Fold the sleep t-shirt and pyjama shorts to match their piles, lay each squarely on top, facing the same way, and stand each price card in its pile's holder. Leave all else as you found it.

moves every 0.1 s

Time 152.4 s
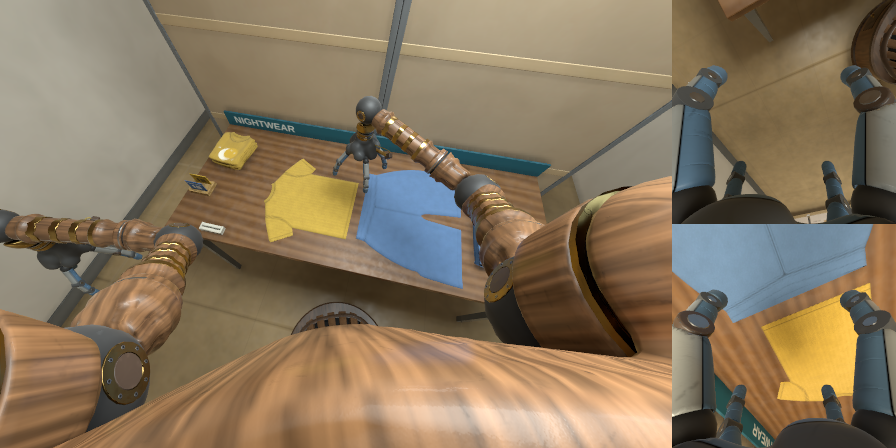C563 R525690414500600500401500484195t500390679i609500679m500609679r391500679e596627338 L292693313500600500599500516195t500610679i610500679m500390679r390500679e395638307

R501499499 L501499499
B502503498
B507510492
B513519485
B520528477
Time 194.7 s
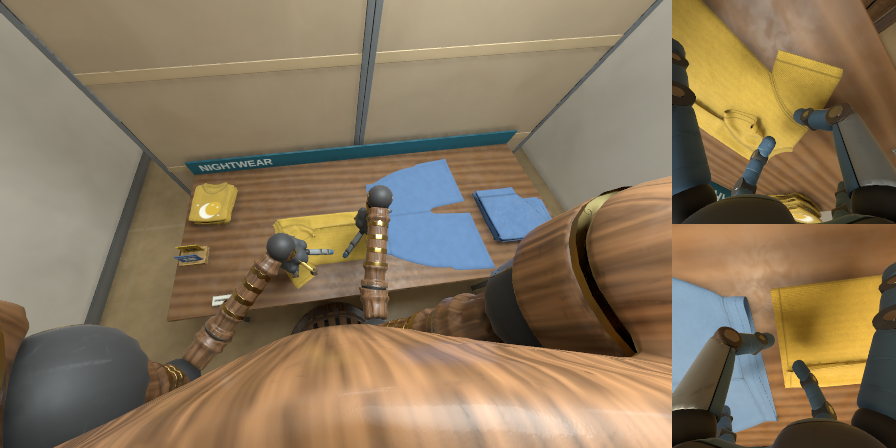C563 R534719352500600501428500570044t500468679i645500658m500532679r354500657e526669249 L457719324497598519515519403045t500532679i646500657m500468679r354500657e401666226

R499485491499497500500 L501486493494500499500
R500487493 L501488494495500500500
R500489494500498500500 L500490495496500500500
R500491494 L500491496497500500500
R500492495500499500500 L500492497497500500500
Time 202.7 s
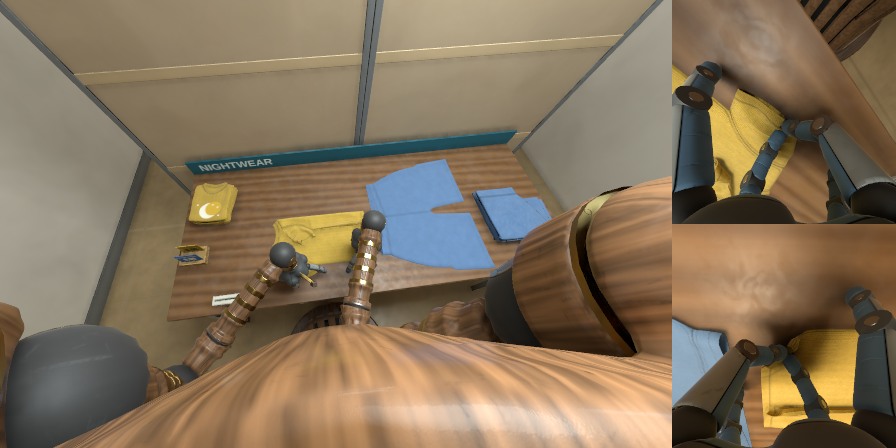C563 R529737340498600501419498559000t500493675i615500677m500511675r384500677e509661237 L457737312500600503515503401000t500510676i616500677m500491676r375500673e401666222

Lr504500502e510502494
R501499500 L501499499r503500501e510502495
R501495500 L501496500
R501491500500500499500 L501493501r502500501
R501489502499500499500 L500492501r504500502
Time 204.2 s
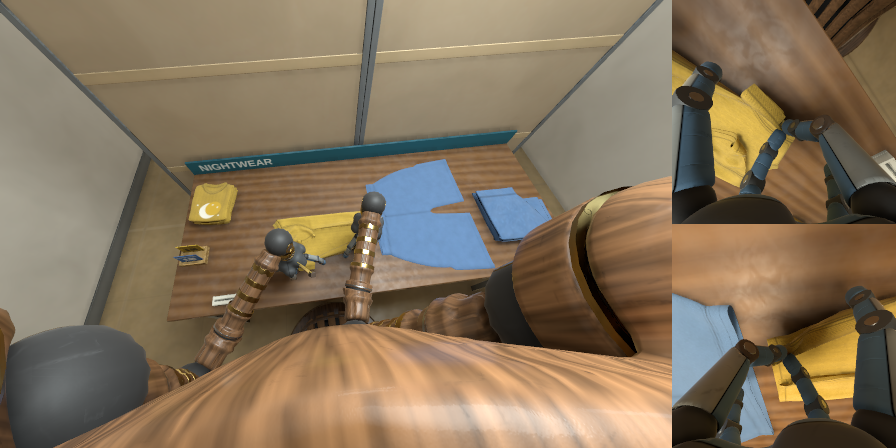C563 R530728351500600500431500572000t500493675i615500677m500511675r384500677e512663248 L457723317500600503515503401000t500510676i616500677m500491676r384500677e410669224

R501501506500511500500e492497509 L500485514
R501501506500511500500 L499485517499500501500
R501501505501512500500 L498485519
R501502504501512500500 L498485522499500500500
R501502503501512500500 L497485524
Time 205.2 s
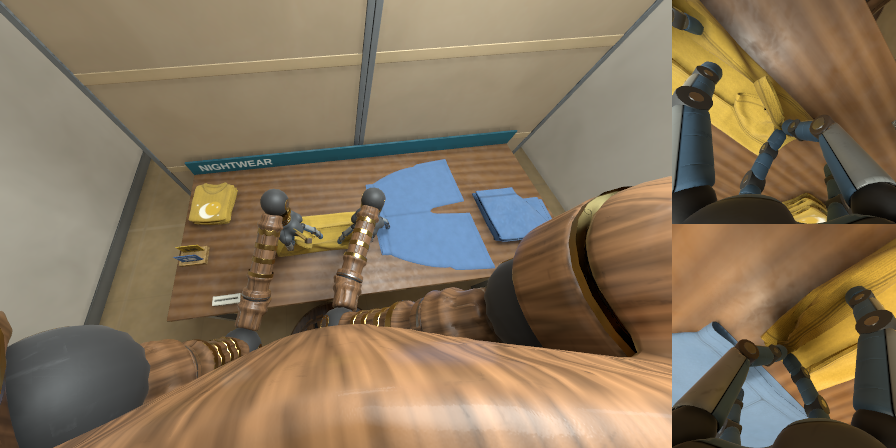C563 R531730356500600500473500596000t500493675i615500677m501511675r384500677e502659256 L454711342501600499515499401000t500510676i616500677m500491676r384500677e436673245

R502501501500513500500 L497506525497500500500
R501501501500512500500 L497508524498499500500
R501502501500512500500 L497510523498500501500
R501501500500511500500 L497510521498500501500
R501501500500510500500e490493507 L498510518499500500500e520494520
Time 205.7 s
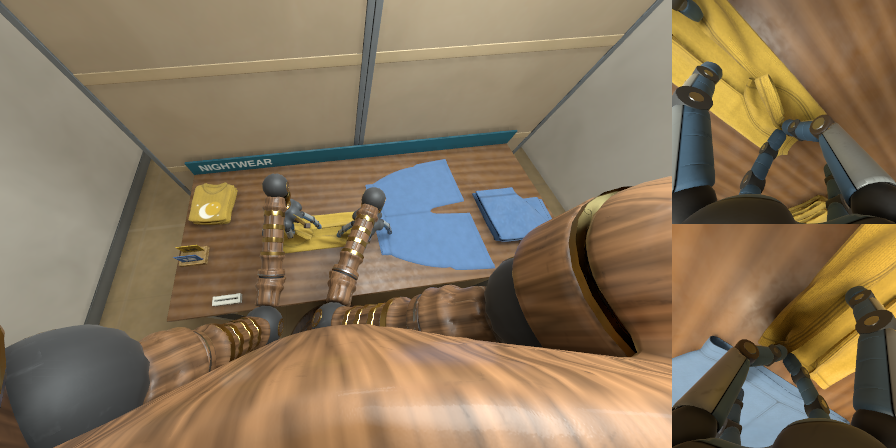C563 R531731357500600500496500600000t500493675i615500677m501511675r384500677e497656258 L452716355501600492515492401000t500510676i616500677m500491676r384500677e449670259

R501501500500510500500 L498510515498500500500e518494519
R500501500500510500500 L499510513497500500500
R501500500500509499500 L498510512497500500500
R500500499501507500500 L500510511497500500500
R500500499501506500500 L500509509498500500500
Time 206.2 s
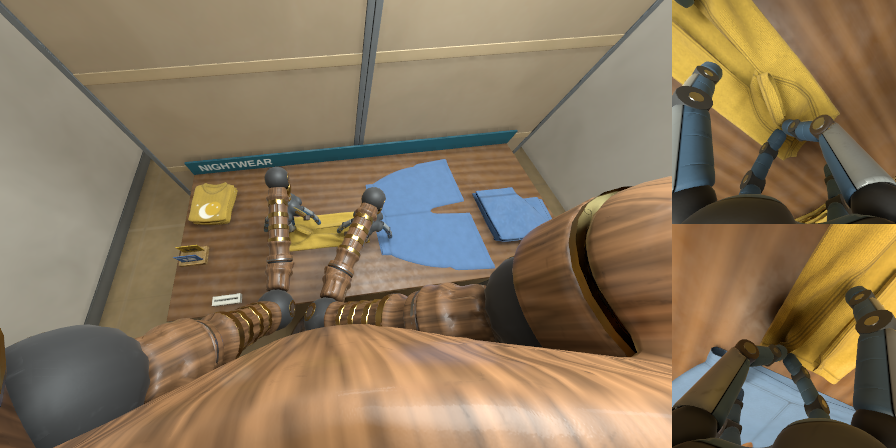C563 R531731357500600500513500599000t500493675i615500677m501511675r384500677e492653260 L451722363502599486515486402000t500510676i616500677m500491676r384500677e457667269

R501500499500506500500 L499509507498500500500
R501500499500506500500 L499508506498500500500
R501501500500505500500 L500508505498500500500
R500500500500505500500 L500507504
R500500499500504500500e505503500 L499507504499500500500
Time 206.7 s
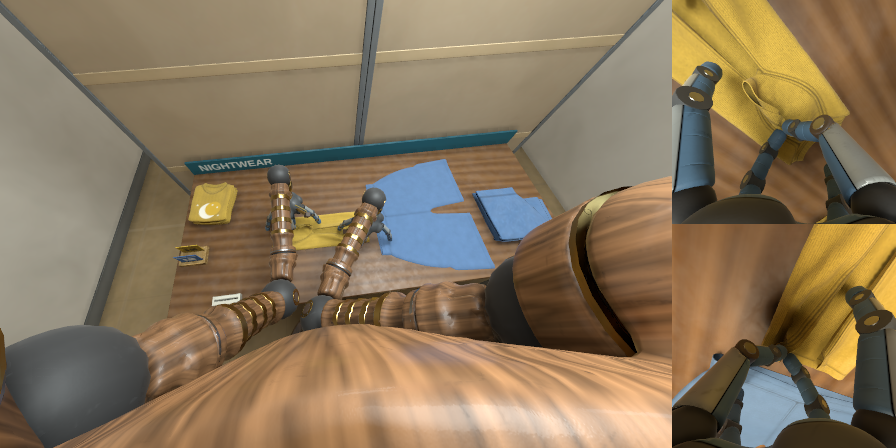C563 R532732357500600500524500597000t500493675i615500677m501511675r384500677e490651262 L450727366503598481515481403000t500510676i616500677m500491676r384500677e459664275

R500500498500503500500e510507497 L499506504499500500500
R501500499500503500500e509506498 L500505503499500500500
Re505503500 L501503501
hold
hold
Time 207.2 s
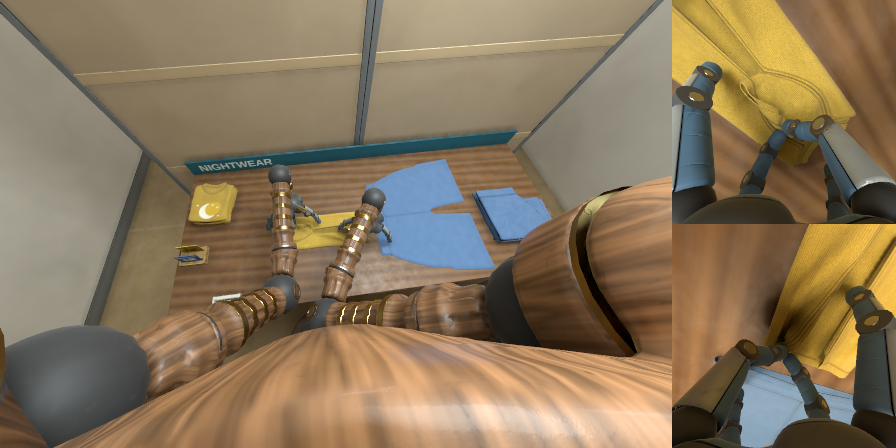C563 R532732357500600500528500596000t500493675i615500677m501511675r384500677e493654260 L450730368503598480515480403000t500510676i616500677m500491676r384500677e460663278

hold
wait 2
L500499499501500500500t500478485m500532475
R500500500t500518487m499472479 Lt500480486m500530477
Rt500514490m499478484r501500500 L500500499502500500500t500485490i508500496m500523484r492500496
R501500500t500513492m499480487 Lt500498498i517500491m500506496r483500491
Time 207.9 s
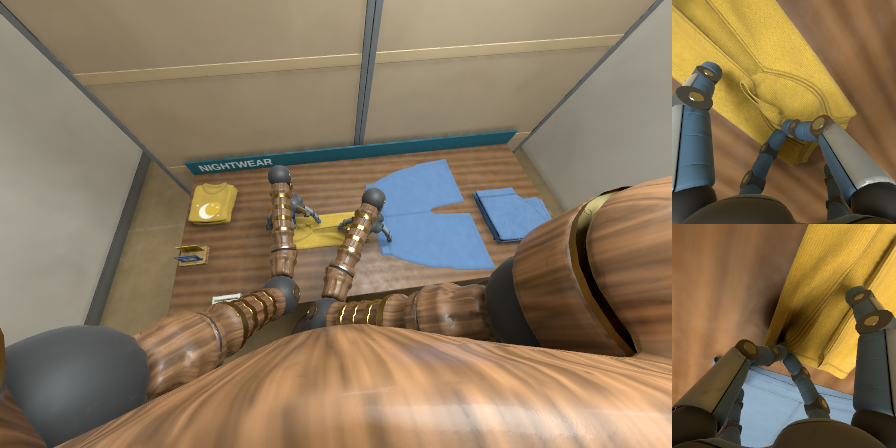C563 R532732357500600500528500596000t500493675i615500677m501511675r384500677e493654261 L450730368503598482515481403000t500510676i617500676m500491676r383500677e459664277

Rt500507495i508500496m499486491r492500497 L500500499502500500500t500507502i522500487m500493502r477500487
R501501500t500497500i520500489m499498499r479500489 L501500500502500501500t500508503i520500487m500491503r480500487
Rt500488503i521500488m499509503r476500486 L501500500502500501500t500512503i515500489m500486504r486500489
R501500500t500489504i516500489m499509505r482500488 L501499500502500500500t500505501i509500492m500493502r492500493
Rt500487503i514500489m499514504r487500490 L500499499502500500500t500505500m500494501r496500496
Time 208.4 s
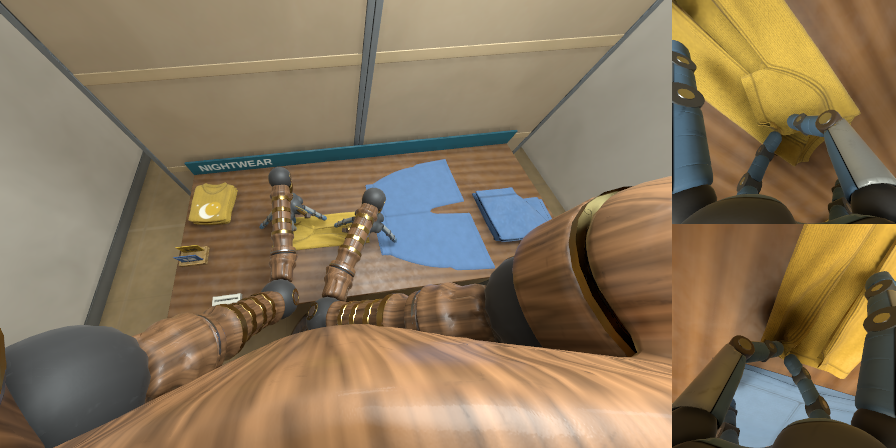C563 R532733358500600500528500596013t500483678i636500666m500516677r362500664e494654261 L450730368502599485515485402022t500521679i644500660m500480679r358500661e459665275

R501500500t500495501m500506502r492500493 L500500499502500500500t500501500i503500497m500498500r495500496
Rt500494500m500507500 L500500499502500500500t500505500i503500497m500495500
R501500500t500498500m500502500 L500500499502500500500t500502500i503500497m500498500
Rt500494500m500506500r497500497 L500500499502500500500t500506500i503500497m500494500
R501500500 L500499500502500501500i503500497
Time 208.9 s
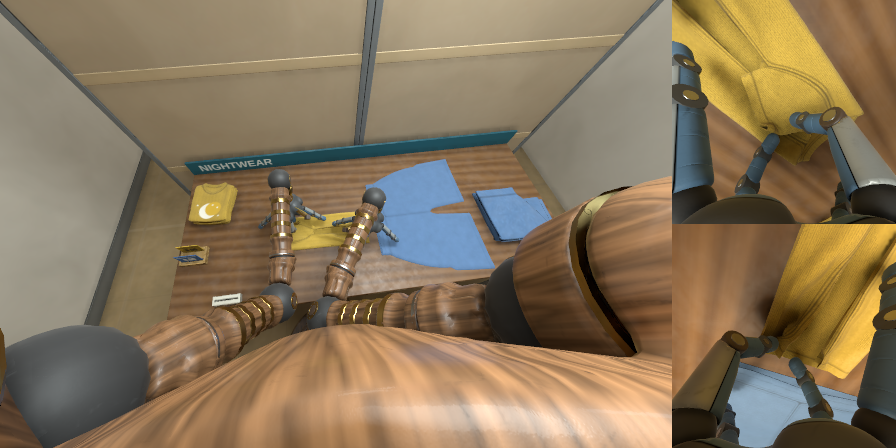C563 R532733358500600500528500596030t500475679i645500658m500525679r357500660e494654261 L450731368502599489515488402030t500525679i641500662m500475679r354500658e458666272

Li503500497
L501499499501500500500i503500497
Li503500497
Li503500497
hold
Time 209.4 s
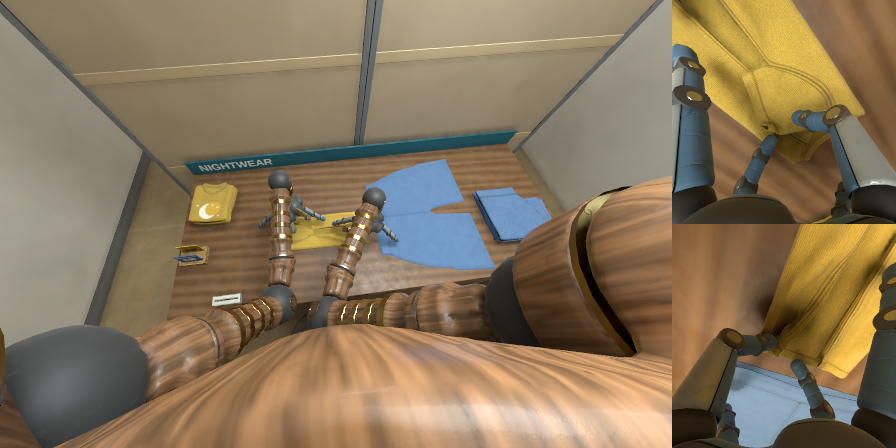C563 R532733358500600500528500596037t500471679i645500658m500528679r357500660e494654262 L450731369502599490515490402038t500529679i638500665m500472679r354500657e457666272

R500500499e511508497
Re523515493
Re528517492 Li506500495
Re528515493
Re529515495
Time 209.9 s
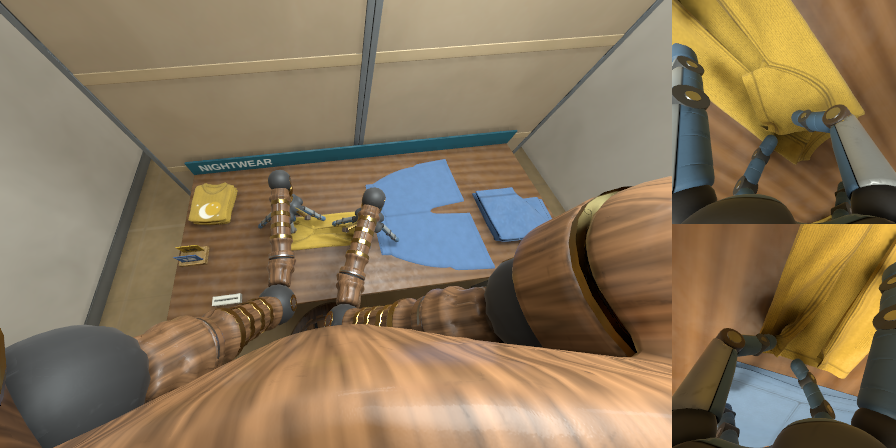C563 R532733358501600500528500596037t500471679i645500658m500528679r357500660e505661258 L450731369502599490515490402038t500529679i639500664m500472679r354500657e457666272

Re529514496 Li505500496
Re529513497 Li505500496
Re529511498 Li505500496
Re529510499 Li504500496
Re527509500
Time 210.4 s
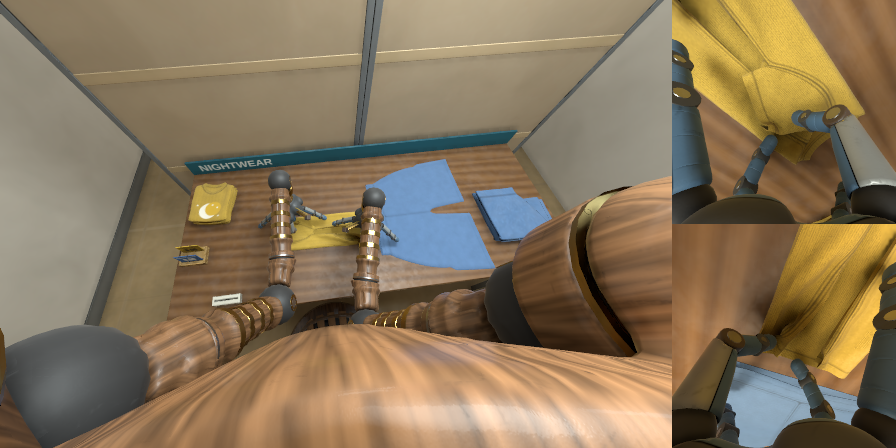C563 R532733358501600500528500596037t500471679i645500658m500528679r357500660e520667255 L450731369502599490515490402038t500529679i644500659m500472679r354500657e457666272

hold
hold
R500499499
hold
hold
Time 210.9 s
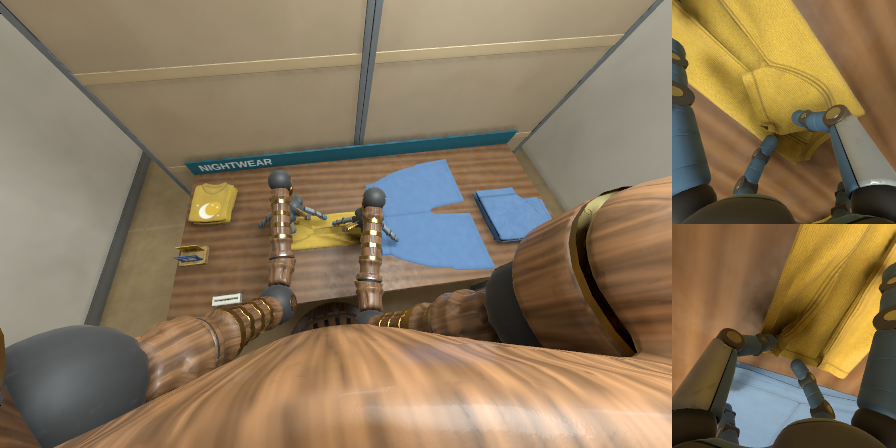C563 R532733358500600500528500596037t500471679i645500658m500528679r357500660e524668255 L450731369502599490515490402038t500529679i646500658m500472679r354500657e457666272

R500499502 L500500503
R499499506t500499500m500501500 L500500507501500500500t500501500m500499500
R498500509 L500499509
R498500510t500499500m500502500 L499499510502500500500t500502500m500498500
R499499511t500499500 L498499512t500501500
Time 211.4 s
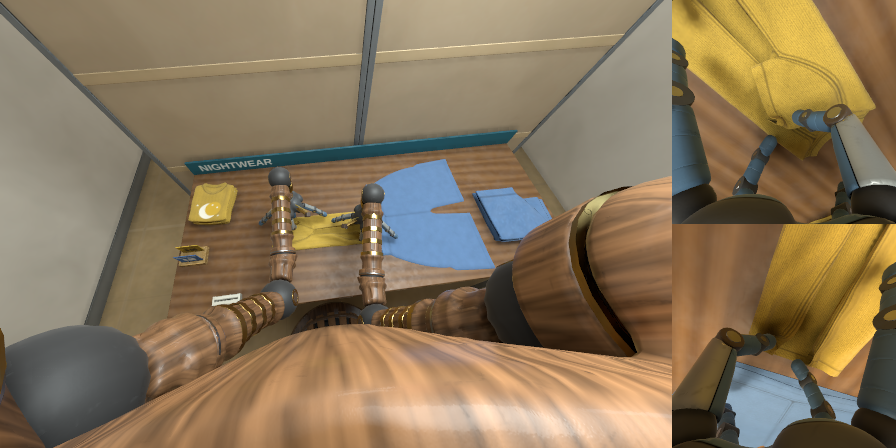C563 R531733363500600499528500596039t500470679i645500658m500530679r357500660e527669258 L449731373502600492515492401040t500530679i646500658m500470679r354500657e458665275

R498499512t500498500m500502500 L498499513502500501500t500502500m500498500
R498499513 L498499515503500501500
R500499513t500498500m500502500 L497500515503500501500m500498500
R502499510e505500512 L496499513503501500500
R502498507t500499500m500502500e501500509 L496498509503503500500m500499500
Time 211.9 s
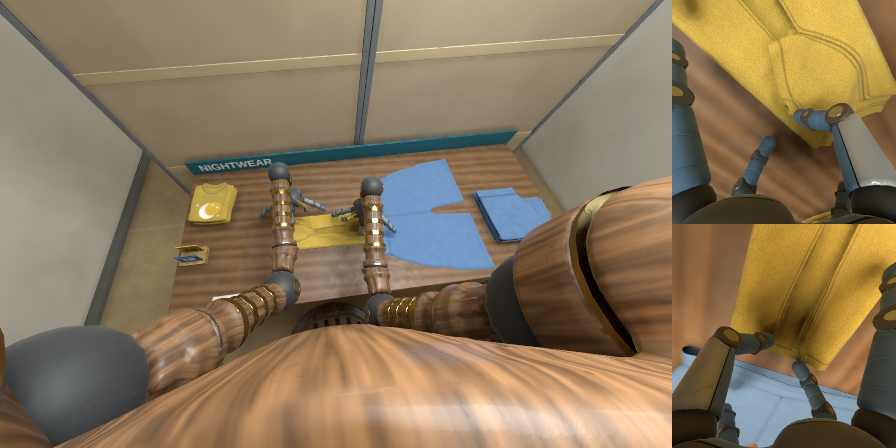C563 R531733370500600499528501596044t500468679i645500658m500532679r357500660e532670266 L448731382501600496514496401044t500532679i646500658m500468679r354500657e460662280

R504496505501499500500m500501500e499499507 L494495507502506500500
R506493503501498500500 L492492505502508500500t500499500m500501500
R507488501501498500500 L491489504501508500500
R507485501500498500500t500499500m500501500 L491487503501508500500
R507483500500498500500e488497506 L490484502501509500500
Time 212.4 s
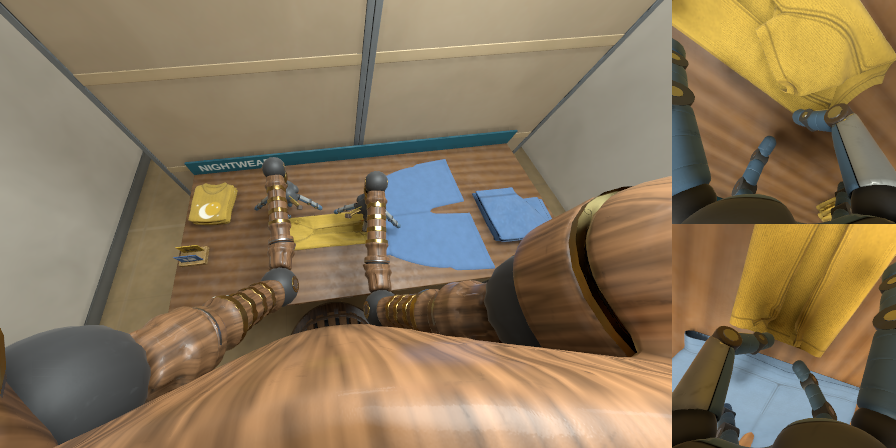C563 R535728372500600500525500597046t500467679i645500658m500533679r357500660e532670268 L443726385501600498498498400043t500531679i646500658m500469679r354500657e458661283

R507481498500498500500e483496505 L489483499501508500500m500501500
R506480497500498500500e487496504 L489482497501507500500
R506481496500498500500t500499500m500501500 L489483496501506500500
R505482496 L490484496501505500500e501499503
R505484496500499500500e490497504 L492485496500505500500
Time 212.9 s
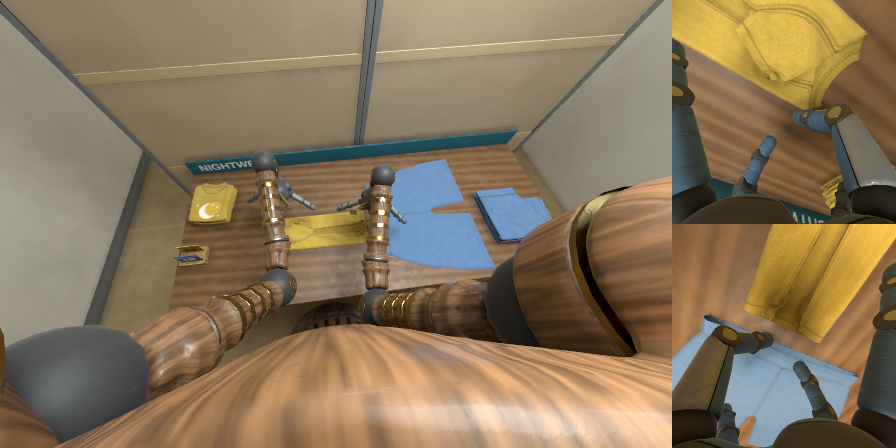C563 R538717371500600500521500598048t500466679i645500658m500534679r357500660e529669269 L438717384501600500486500401042t500531679i646500658m500470679r354500657e457662282

R505486496e485495504 L493487496500504501500
R504488496500499499500e487496503 L492489496500503501500t500499500m500501500
R503490496 L493491495500503500500
R502491496 L495492496
R502495497 L498495497500501500500
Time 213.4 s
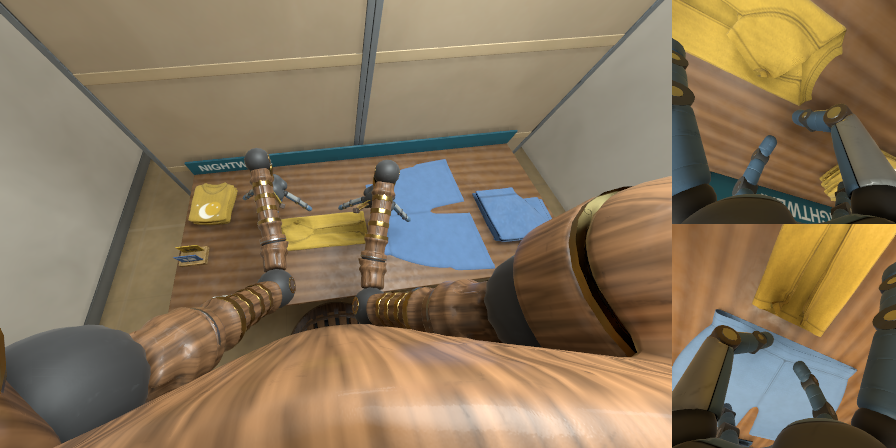C563 R540712370500600500520500598049t500466679i645500658m500534679r357500660e524668270 L434712382500600500481501402040t500530679i646500658m500470679r354500657e456662282

hold
hold
hold
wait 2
R500499498 L499499499
hold
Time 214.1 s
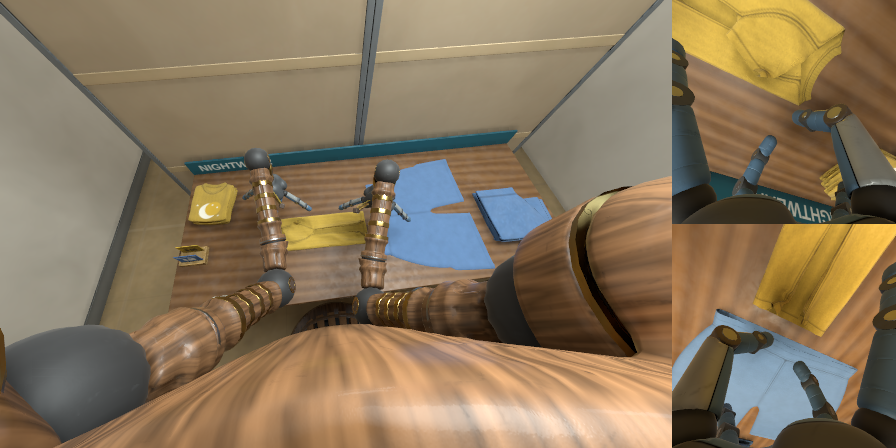C563 R540712370501600500520500598049t500466679i645500658m500534679r357500660e524668270 L434711382500600500480500402040t500530679i646500658m500470679r354500657e456662282

hold
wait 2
R500500498500499500500
R501501498
R503502498500498500500
R504503499e508502501
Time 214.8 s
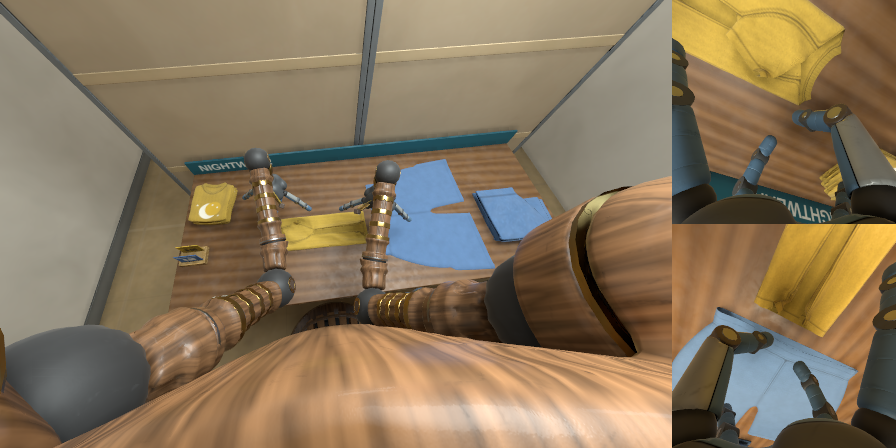C563 R541712369501600500518500598049t500466679i645500658m500534679r357500660e525668269 L434711382500600500480500402040t500530679i646500658m500470679r354500657e456662282

R505504499501497500500e512503500
R507504498501496500500e514504499
R508505498500496500500e516504499
R509506498500496500500e518504500
R511506498501495500500e520504499
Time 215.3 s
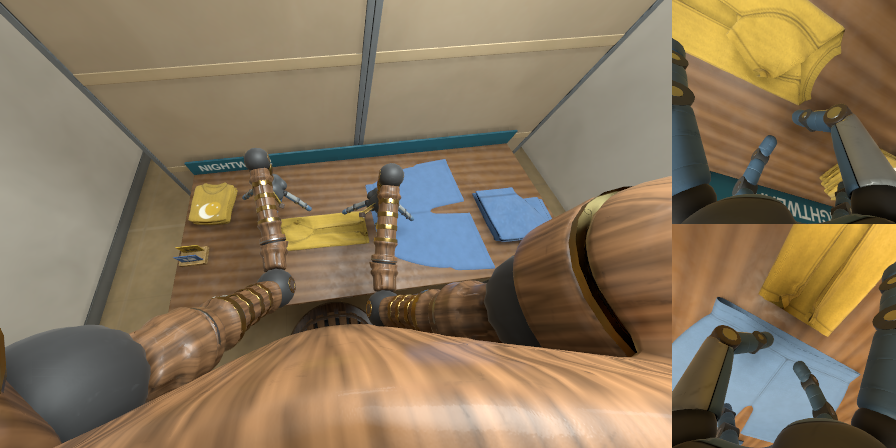C563 R545716369501600501510499599049t500466679i645500658m500534679r357500660e534670268 L434711382500600500480500402040t500530679i646500658m500470679r354500657e456662282

R512506498501494500500e522504498
R512506499501493500500e524503499
R514506499500493500500e527503500
R515505499500493500500e529503500
R517505499501493500500e530502500
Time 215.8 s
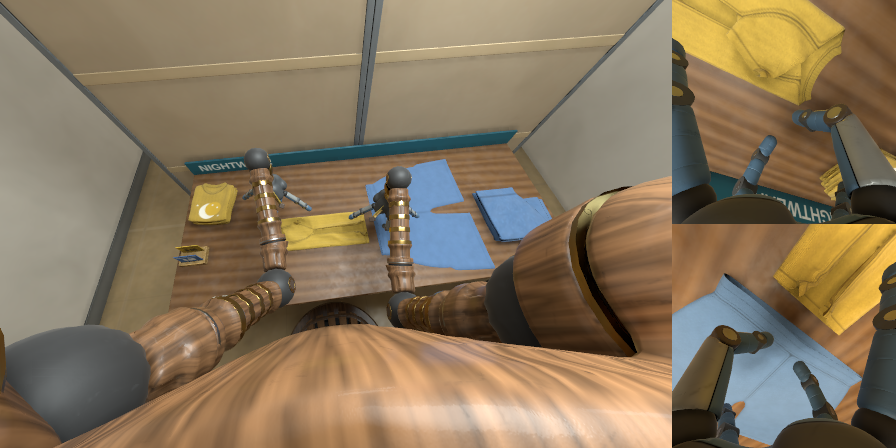C563 R553719370502600502497499600049t500466679i645500658m500534679r357500660e549672267 L434711382500600500480500402040t500530679i646500658m500470679r354500657e456662282

R518505499501493501500e531501500
R517503499500492501500e534500501
R520502499500492500500e536498502
R518501500500492500500e537497503
R520500501500492500500e540495504
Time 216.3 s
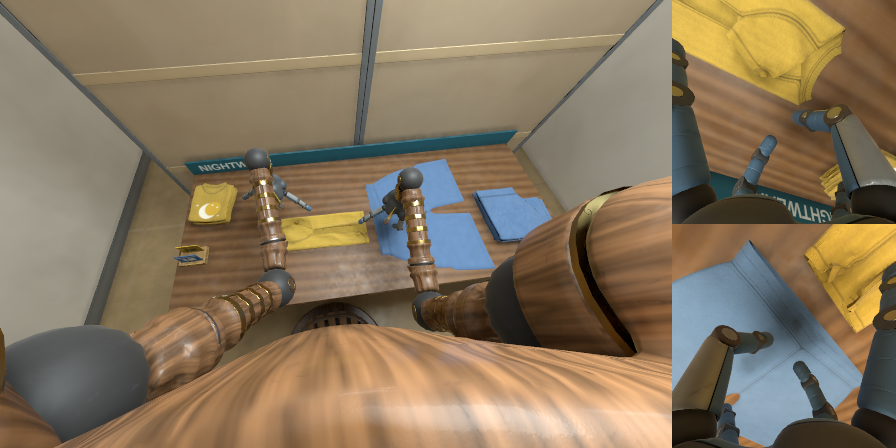C563 R563721371501600502482499598049t500466679i645500658m500534679r357500660e568672268 L434711382500600500480500402040t500530679i646500658m500470679r354500657e456662282

R520498502501491500500e540493505
R520496503500492500500e539492506
R520495504500492500500e538490509
R519493505500492501500e538488510
R519491505500492501500e537487510
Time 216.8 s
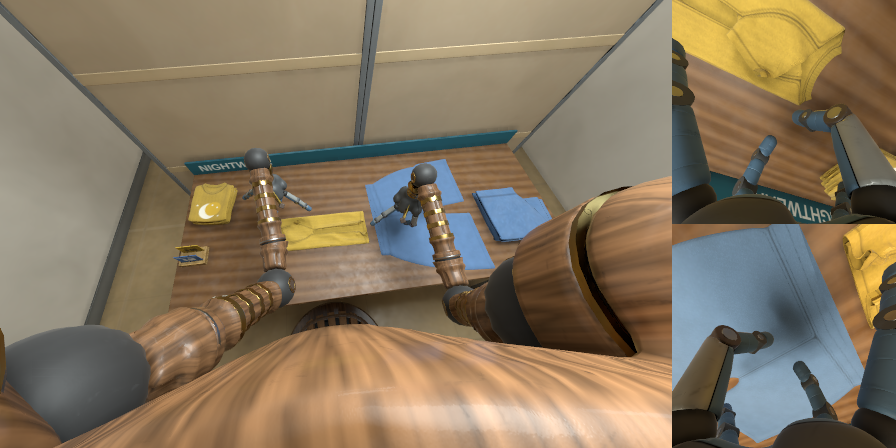C563 R574719374501600502466499594049t500466679i645500658m500534679r357500660e589667271 L434711382500600500480500402040t500530679i646500658m500470679r354500657e456662282

R519490506500492500500e535486511
R518489506500493500500e534485512
R516488506500493501500e532483513
R515487507500493501500e530482513
R515486507500494500500e529482514
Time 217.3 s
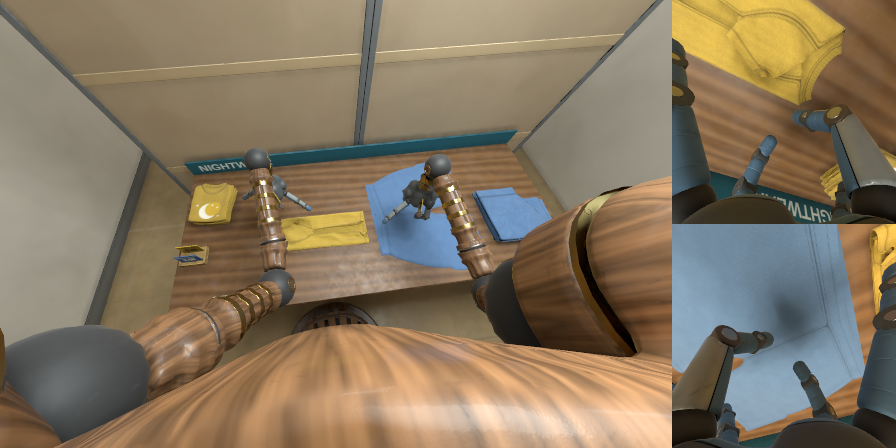C563 R584713378500600501453499588049t500466679i645500658m500534679r357500660e607659276 L434711382500600500480500402040t500530679i646500658m500470679r354500657e455662282

R514486507500494500500e527482514
R512485507500494500500e524482514
R511485507500495500500e522482513
R509485506500495501500e520483513
R508485506499495501500e518483513
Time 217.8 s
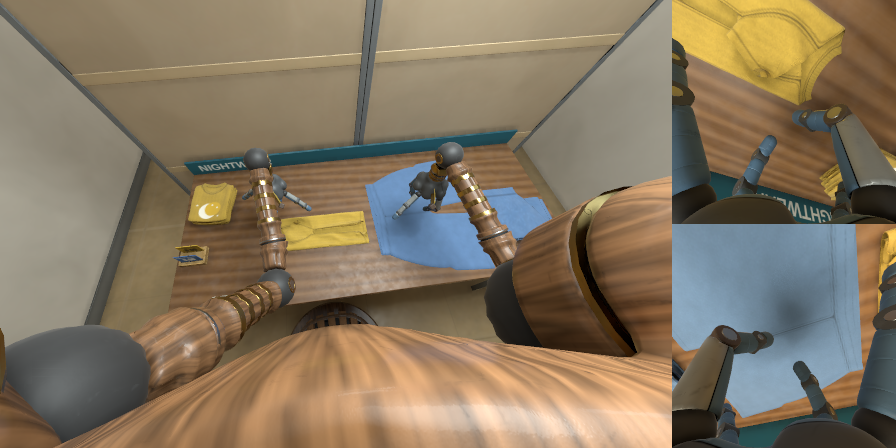C563 R590705382500600501444500583049t500466679i645500658m500534679r357500660e620649283 L434711382500600500480500402040t500530679i646500658m500470679r354500657e455662282

R508486505500496500500e515484512
R507487505500497500500e513485510
R505488504500497500500e512487510
R504490504500497500500e510488510
R503491503500498500500e508490508
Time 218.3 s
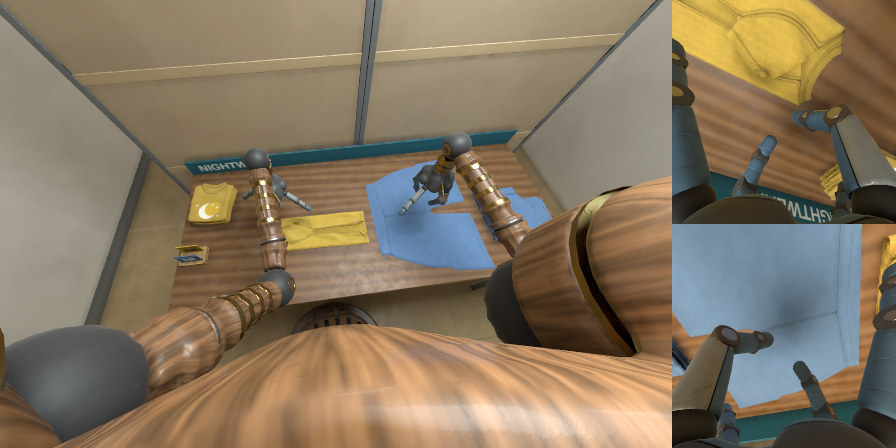C563 R594699386500600500439500579049t500466679i645500658m500534679r357500660e628641287 L434711382500600500480500402040t500530679i646500658m500470679r354500657e455662282

R502492502500498500500e506491507
R501494501e504494506
R501496501e502496504
R500497500
hold
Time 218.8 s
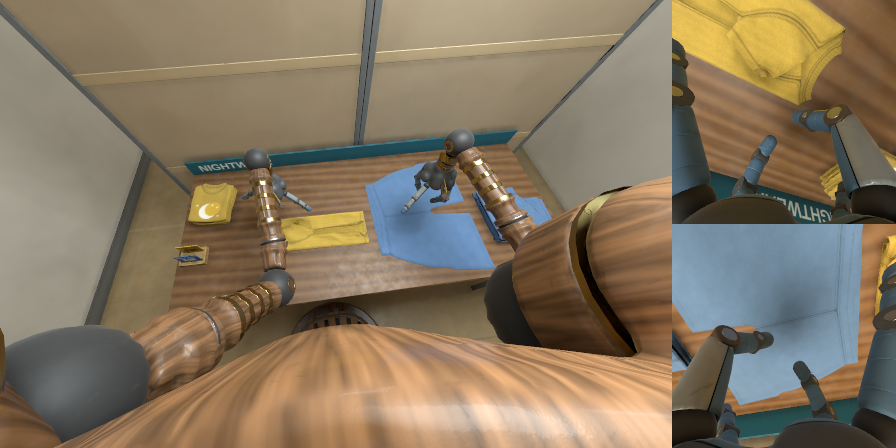C563 R594697387500600500438500578049t500466679i645500658m500534679r357500660e630639289 L434711382500600500480500402040t500530679i646500658m500470679r354500657e455662282

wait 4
R499498499
hold
R499499499500499500500
hold
hold
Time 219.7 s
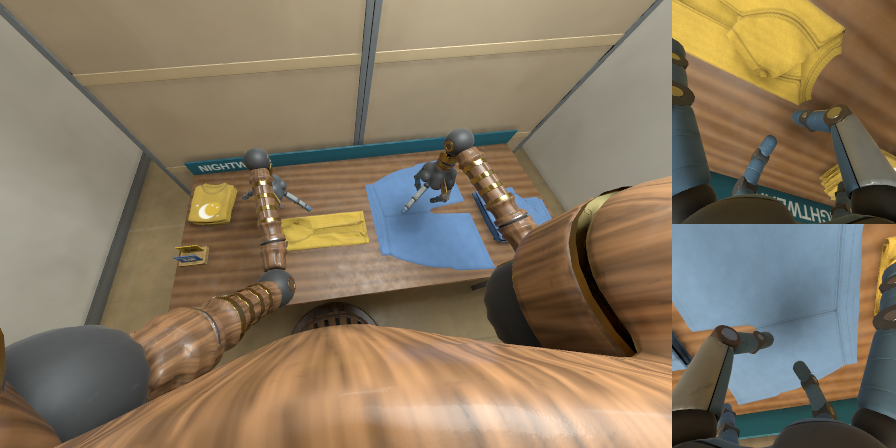C563 R594697387500600500437500578049t500466679i645500658m500534679r357500660e630638289 L434711382500600500480500402040t500530679i646500658m500470679r354500657e455662282

L499500497500502500500
L499500495500504500500
R499498498 L499500495501505499500
L499501495501506499500
L498501494501507499500
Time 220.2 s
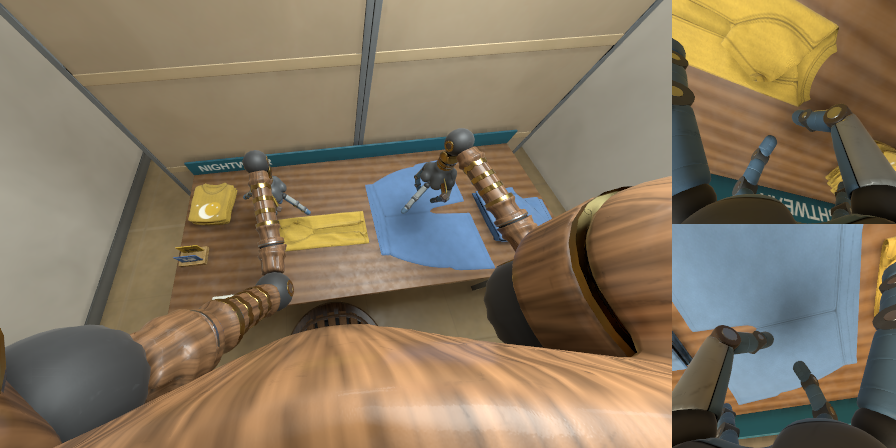C563 R594697386500600500437500578049t500466679i645500658m500534679r357500660e630638289 L434712380501600501471501404040t500530679i646500658m500470679r354500657e454663280

L498501493501508499500
L499502492501510499500
L499502491501511499500t500499499m500502499
L499502489501512499500t500499500m500501500
R499499499 L499502489501514498500
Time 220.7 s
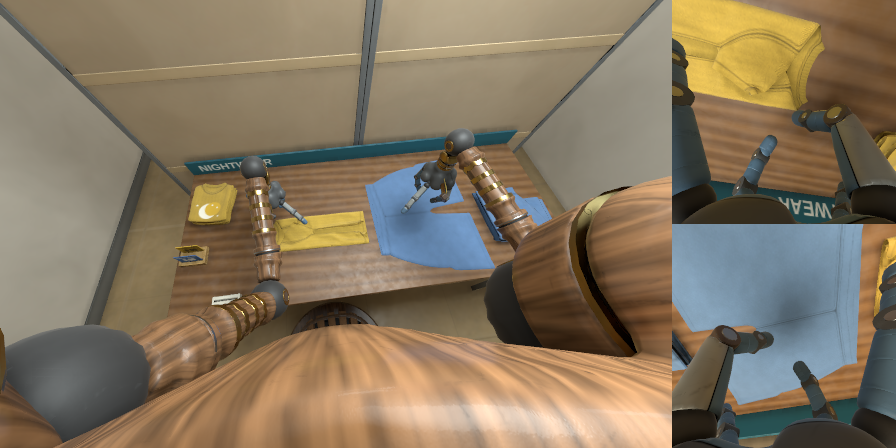C563 R594697386500600500437500578049t500466679i645500658m500534679r357500660e630638289 L433713376503600503452504412038t500529679i646500658m500471679r354500657e451666274

L498503488501515498500
L498503488502516498500
L499503487502517498500t500499500m500501500
L498504486501517498500
L498503486501517498500t500496498i498500502m500506497r502500502
